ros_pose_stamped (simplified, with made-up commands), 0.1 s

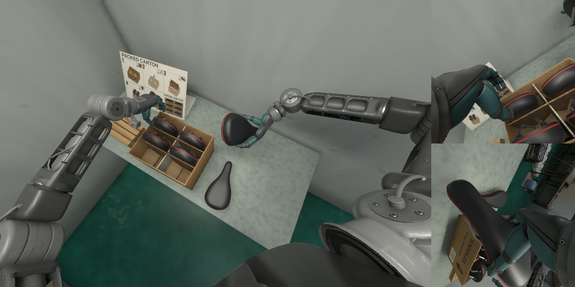R 422 -272 291, 63 69 -37, -77 45 -45, 96, tips 16 -14 122, 22 109 123, 5 110 124, -12 110 121. L 649 3 314, 2 -3 -100, -53 85 -4, 58, tips 15 -10 125, 24 -83 125, 6 -83 125, -10 -40 66. Base. Head -30 68. Camera 209 -29 896, 32 -19 -93, -50 -86 0
right_pose: {position: {x: 0.4220, y: -0.2723, z: 0.2908}, orientation: {x: -0.515, y: 0.649, z: 0.089, w: 0.553}}
right_gripper: {position: 0.0960}
right_thumb: {thumb_x: 0.0163, thumb_y: -0.0140, thumb_z: 0.1221}
right_index: {index_x: 0.0216, index_y: 0.1087, index_z: 0.1230}
right_middle: {middle_x: 0.0046, middle_y: 0.1098, middle_z: 0.1241}
right_ring: {ring_x: -0.0123, ring_y: 0.1101, ring_z: 0.1207}
left_pose: {position: {x: 0.6491, y: 0.0029, z: 0.3143}, orientation: {x: -0.274, y: 0.961, z: -0.020, w: 0.007}}
left_gripper: {position: 0.0580}
left_thumb: {thumb_x: 0.0150, thumb_y: -0.0102, thumb_z: 0.1245}
left_index: {index_x: 0.0238, index_y: -0.0829, index_z: 0.1250}
left_middle: {middle_x: 0.0062, middle_y: -0.0834, middle_z: 0.1253}
left_ring: {ring_x: -0.0098, ring_y: -0.0405, ring_z: 0.0660}
base: {forward: 0.0000, left: 0.0000, turn_left: 0.000}
head: {pan: -0.528, tilt: 1.186}

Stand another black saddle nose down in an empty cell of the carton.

right_pose: {position: {x: 0.4591, y: -0.2505, z: 0.3259}, orientation: {x: -0.456, y: 0.644, z: 0.081, w: 0.608}}
right_gripper: {position: 0.0933}
right_thumb: {thumb_x: 0.0114, thumb_y: 0.0231, thumb_z: 0.1241}
right_index: {index_x: 0.0202, index_y: 0.0804, index_z: 0.1290}
right_middle: {middle_x: 0.0048, middle_y: 0.0950, middle_z: 0.1253}
right_ring: {ring_x: -0.0104, ring_y: 0.0931, ring_z: 0.1246}
left_pose: {position: {x: 0.6499, y: 0.0026, z: 0.3146}, orientation: {x: -0.274, y: 0.961, z: -0.020, w: 0.007}}
left_thumb: {thumb_x: 0.0151, thumb_y: -0.0103, thumb_z: 0.1245}
left_middle: {middle_x: 0.0061, middle_y: -0.0839, middle_z: 0.1253}
left_ring: {ring_x: -0.0099, ring_y: -0.0399, ring_z: 0.0655}
base: {forward: 0.0001, left: 0.0001, turn_left: 0.000}
head: {pan: -0.531, tilt: 1.186}
